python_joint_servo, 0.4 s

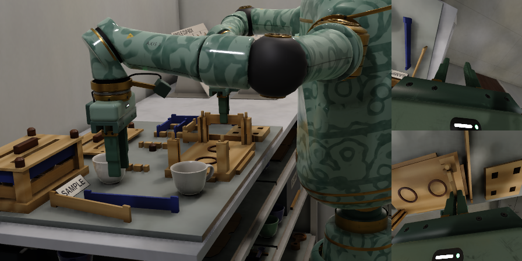R joints 101 50 -98 136 -126 102 64, 349 -180 106, -1 0 -100, -17 -99 1, 5. L joints 111 75 -96 98 133 -116 61, 465 448 179, 0 0 -100, 2 100 0, 36. Torso joints 284. Base. Camera 165 1401 500, 16 -95 -26, -99 -15 -5
right.servo_j([1.759, 0.876, -1.706, 2.373, -2.195, 1.788, 1.113])
right.gripper.move(0.005)
left.servo_j([1.940, 1.302, -1.674, 1.708, 2.313, -2.027, 1.060])
left.gripper.move(0.036)
torso.move(0.284)
base.move(0.000, 0.000, 0.000)

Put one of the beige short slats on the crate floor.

right.servo_j([1.651, 0.866, -1.771, 2.344, -2.315, 1.710, 1.149])
right.gripper.move(0.000)
